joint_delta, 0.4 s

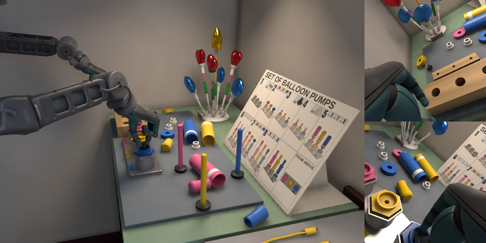R joints -1 23 -43 106 1 -56 33, 398 -58 864, -4 5 -100, 95 32 -2, 3, tips 15 33 124, 16 57 126, 6 44 66, -10 42 59. L joints -44 19 10 125 10 -46 19, 298 355 892, 0 -1 -100, -98 -18 0, 10, tips 15 -29 123, 16 -64 124, 7 -44 73, -10 -40 65. Torso joints 531. Base. Camera 282 -913 1285, 25 89 -38, 96 -27 -1

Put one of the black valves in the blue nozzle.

R500500500500500500500507t500497500i499507500m500500503r500499502 L500500500500500500500505t499503501i499497501m500500500r500500500 B500500500
